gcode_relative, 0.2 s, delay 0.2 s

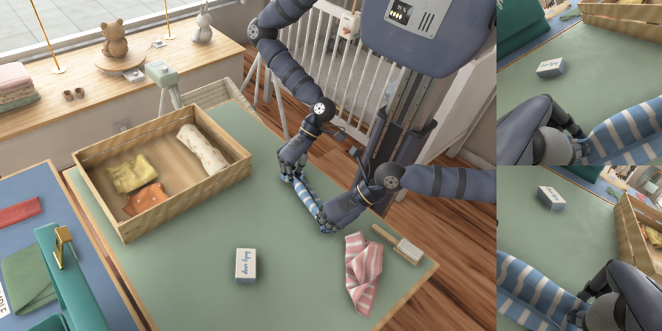R 303 -94 826, 4 17 -98, 98 -19 1, 0, tips 15 37 125, 16 54 126, 7 45 63, -10 42 56, -22 42 51. L 343 62 825, -4 -24 -97, -98 22 -1, 0, tips 14 -40 125, 16 -55 126, 7 -45 63, -10 -43 56, -22 -42 51. Base. Camera 872 328 1604, -46 -51 -72, -76 65 3

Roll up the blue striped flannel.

T1 G91 G1 X1.7 Y-0.6 Z11.0 A-0.2 B-1.2 C0.1 S0.0
T2 G91 G1 X2.3 Y0.1 Z10.8 A-0.2 B-1.3 C0.0 S0.0
